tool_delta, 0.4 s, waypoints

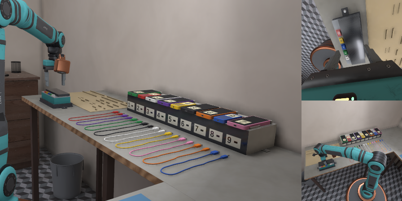R -482 254 1570, 0 100 0, 78 0 62, 74. Camera 360, 1 20 98, 100 -5 0

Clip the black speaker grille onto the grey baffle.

R500480459500500500506
